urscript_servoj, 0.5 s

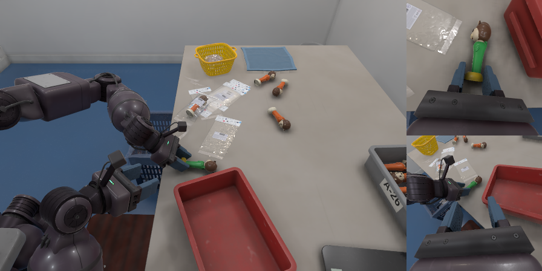R joints 91 25 -25 128 -152 83 21, 699 72 166, 60 68 -41, 75 -66 0, 52. L joints 75 74 -27 125 -146 74 59, 769 242 24, 71 -7 -70, -9 -100 0, 35. Torso joints 9. Camera 856 -270 655, -3 71 -71, 100 3 -2
servoj([1.5820, 0.4369, -0.4302, 2.2264, -2.6517, 1.4465, 0.3606]) # right
rq_move(113) # right
servoj([1.3075, 1.2869, -0.4784, 2.1880, -2.5425, 1.2839, 1.0227]) # left
rq_move(161) # left
set_torso([0.009])

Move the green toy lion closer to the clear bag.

servoj([1.5824, 0.4365, -0.4308, 2.2254, -2.6524, 1.4460, 0.3605]) # right
servoj([1.3025, 1.2836, -0.4803, 2.1825, -2.5491, 1.2772, 1.0218]) # left
rq_move(110) # left
